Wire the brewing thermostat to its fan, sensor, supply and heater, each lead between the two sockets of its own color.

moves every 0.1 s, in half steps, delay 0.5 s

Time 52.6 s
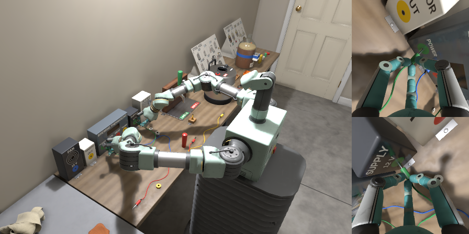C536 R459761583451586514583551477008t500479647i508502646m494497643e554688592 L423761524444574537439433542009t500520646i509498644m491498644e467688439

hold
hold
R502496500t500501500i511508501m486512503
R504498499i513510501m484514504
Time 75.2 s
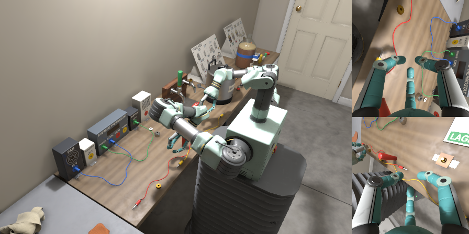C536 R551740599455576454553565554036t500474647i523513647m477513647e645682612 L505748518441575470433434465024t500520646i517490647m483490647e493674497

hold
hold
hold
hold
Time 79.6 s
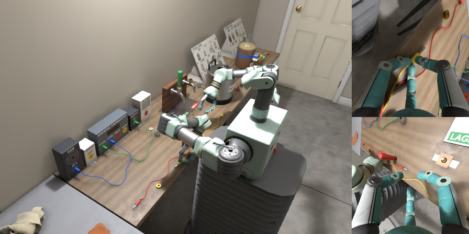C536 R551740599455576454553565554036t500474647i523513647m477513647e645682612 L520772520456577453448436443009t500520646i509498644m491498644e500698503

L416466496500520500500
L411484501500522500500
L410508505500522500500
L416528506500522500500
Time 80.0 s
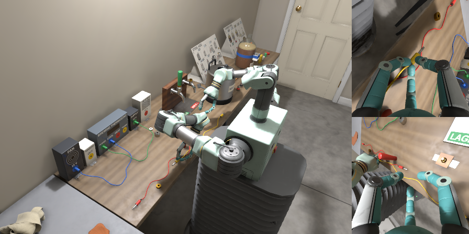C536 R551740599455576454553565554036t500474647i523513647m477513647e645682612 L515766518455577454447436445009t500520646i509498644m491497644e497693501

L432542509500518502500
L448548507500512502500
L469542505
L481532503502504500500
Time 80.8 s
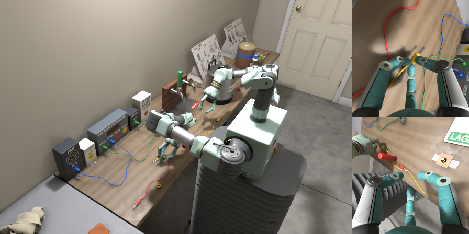C536 R551740598455576454554565554036t500474647i523513647m477513647e646682612 L492766520447576463437436456009t500520646i509498644m491497644e488686492

hold
Li510491503m490491503
L501496496i512489503m488490503
L501494496i513489503m487490503
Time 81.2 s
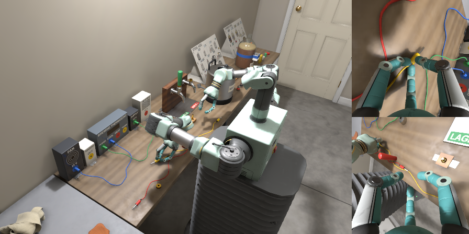C536 R551740599455576454553565554036t500474647i523513647m477513647e646682612 L490771521447577464437436457009t500520646i509498644m491497644e487689491

L501490496i505497501m495497501
R497500491 L501480494
R497504483 L500466490i499501500m502501500
R491510468 L494446477500496500500i498501500m502502500
R489516456 L491430460500492500500i498501500
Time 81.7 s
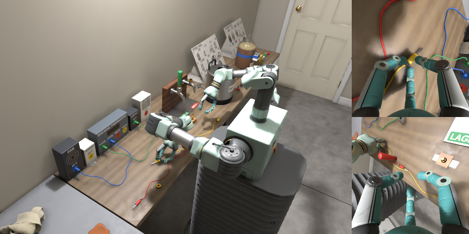C536 R551740599455576454553565554036t500474647i523513647m477513647e646682612 L490771520446577464437436457023t500520646i516490646m484490646e487690491

R484522440502502500500 L485420435500486500500e466444448
R481526432502504500500e474494508 L479420411500482500500e457446428
R478528427e470494509 L474432392500478500500
R478528425500504500500e464498510 L470444379500476500500
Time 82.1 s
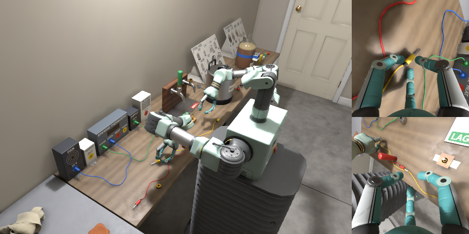C536 R550741598455576454553565554036t500474647i523513647m477513647e645682612 L490768520447577464437436457027t500520646i519489647m481489647e487688491

R480528428500504500500e464508510 L467464371498476500500
R481528430500506500500 L466478366498476500500
R483528434500506500500 L464494364498476500500
R482530438500506500500 L464508364498476500500
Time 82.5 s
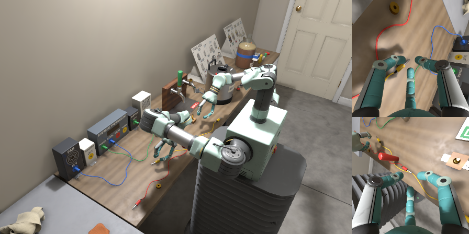C536 R548745589454577455554564554036t500474647i523513647m477513647e643682613 L487756510449577461440436452025t500520646i518490647m482490647e482679484

R484534440 L465524368500476500500
R485540447500504500500 L466538377500476500500
R490542454500504500500 L470552391500478500500
R492542464 L475558409498480500500
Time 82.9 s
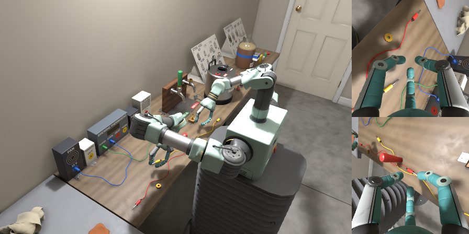C536 R544750578454577456556564553036t500474647i523513647m477513647e638682614 L482751490455577455446436445024t500520646i517490647m482490647e474674467

R496534473 L483552434
R497526483500502500500e482520501 L489540458500492500500
L494524477500496500500
R501506496
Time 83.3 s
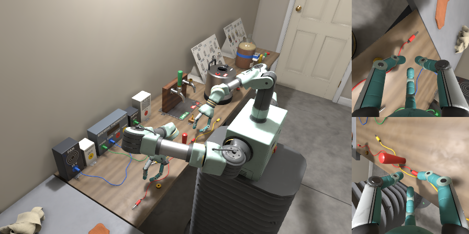C536 R542755571453577457557564552036t500474647i523513647m477513647e632684616 L477754473460577450453436439024t500520646i517490647m482490647e469676449

hold
hold
hold
hold
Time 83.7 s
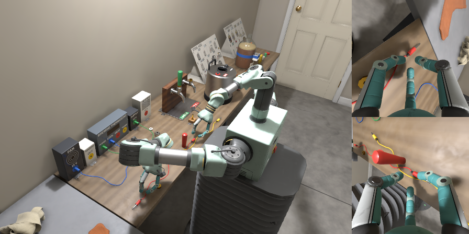C536 R540761566452577457558564551036t500474647i523513647m477513647e627686616 L473763460465577446458436436024t500520646i517490647m482490647e467682438

hold
L502498500
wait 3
L502498498
hold
hold
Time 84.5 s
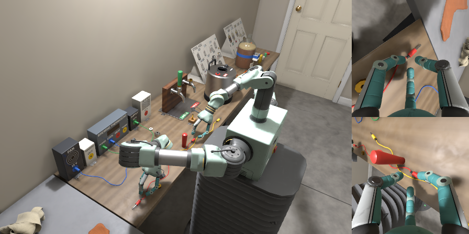C536 R540762566452577458558564550036t500474647i523513647m477513647e627687616 L473764459466576446459436436024t500520646i517490647m482490647e467683437

R497504495 L497504493
R493510491 L494510487
R486520487500498502500 L488520476502498500500
R482526485502496502500 L485526471
R484528485 L485528471
R490526488 L488526478500498500500
R495522493500498500500 L492522485
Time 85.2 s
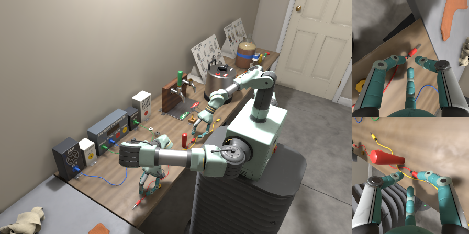C536 R540762566452577458558564550036t500474647i523513647m477513647e627687616 L473764460465577446459436436024t500520646i517490647m482490647e467683437

R499520496 L495520491
R500516498 L499518494
R500512498 L499514496
R500508498 Lm500498500
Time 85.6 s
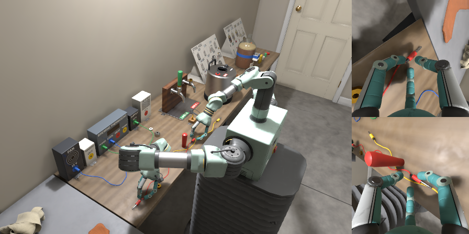C536 R538766564452577457557564551036t500474647i523513647m477513647e623689617 L471768456466577446459436435024t500520646i517490647m482490647e467685433

L499508494
Li501496501m500495501
Li501495501
Ri500502501m500502501 L499506494500500500500i501494502m500494502
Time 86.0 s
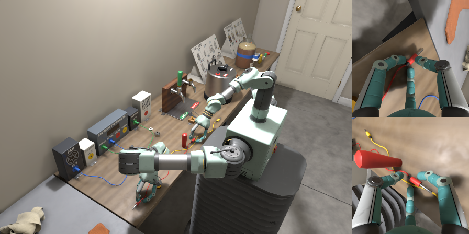C536 R537770564452577457556564552036t500474647i523513647m477513647e621691617 L470771454466577445460436435023t500520646i517491646m483492646e467688432

Li501493502m499493502
Rm500503501 Li489503500m511503500
Li480508490m520508490
Ri501503501 Li482507491m518507491
Rm500504501 L501500496i489503494m511503494
Li490500496m511500496
Ri502503501
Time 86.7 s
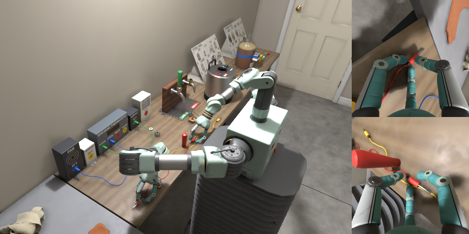C536 R537770564452576457556564552035t500474647i522512646m478511646e620692617 L470772455466577446460436435021t500520646i517494645m483493645e467688432

Lm510500496
Rm499504501
Ri502503501
Rm499505501
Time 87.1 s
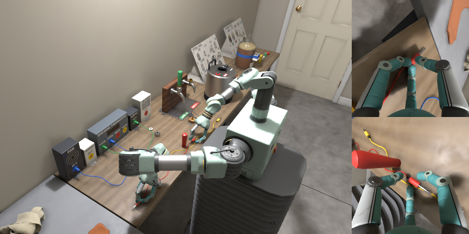C536 R537770564452577457556564552034t500474647i522512646m478512646e620692617 L470773454466577445460436435009t500520646i508499643m491499643e467689432

Ri502504501
hold
Ri503504501
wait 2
Ri487493500m513492500
Ri486492499m514492499
Ri488493499m512493499
Ri493496499m507496498
Ri494499499m508498498
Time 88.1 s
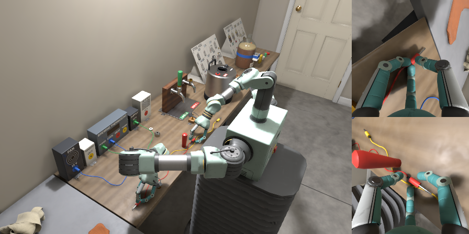C536 R537770564452576457556564552035t500474647i522513646m478512647e620692617 L470772454466577446460436435010t500520646i509498644m491498644e467689432

Rm509497499
hold
Ri493499498m509497498
hold
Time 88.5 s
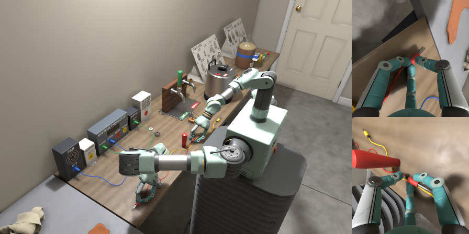C536 R537771564453577457556564552022t500474647i514507647m486507647e620692617 L470772454466577445460436435010t500520646i509498644m491498644e467689432

Rm507499498
hold
hold
R502494500 L502490498
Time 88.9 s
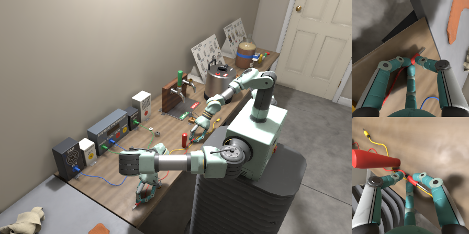C536 R537771564453577457556564552020t500474647i514506648m488504649e620692617 L470772454466577445460436435010t500520646i509498644m491498644e467689432

R505490505500498500500 L502482500
R510486522500492500500 L507466507
R520484540502486500500 L514452515
R527484557502478500500 L526446527
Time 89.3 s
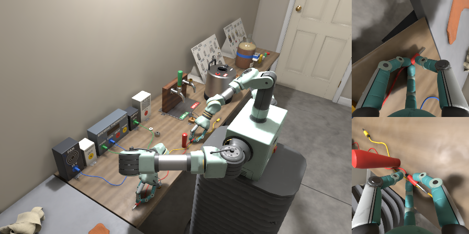C536 R537771564453577457556564552019t500474647i514506649m489503649e620692617 L470772454466577445460436435010t500520646i509498644m491498644e467689432

R531488570500474500500 L536446537
R534490573500472500500 L547454546
R534494575498472502500 L552460551
R533500570500474502500 L556468554
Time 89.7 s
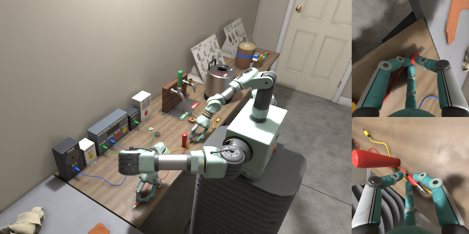C536 R538770565453577456556564552019t500474647i514507649m489503649e621691617 L470771454466577445460436435009t500520646i509498644m491498644e467687432

R530506564500476502500 L556472552
R522508548500480502500 L548480541
R517510533500486500500 L536486528
R509508518
